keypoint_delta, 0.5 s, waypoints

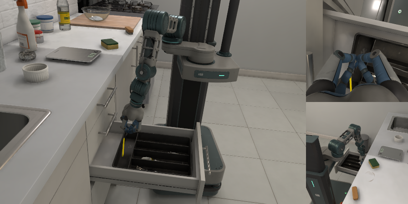R -79 747 1059, -20 98 8, 76 21 -62, 6, tips 0 -12 154, 12 0 152, 0 13 153, -10 0 152. Camera 855, 3 48 88, 100 -6 0

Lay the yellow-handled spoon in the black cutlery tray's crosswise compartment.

R500545500504501498494499504t500506497i494500497m500492495r506500497
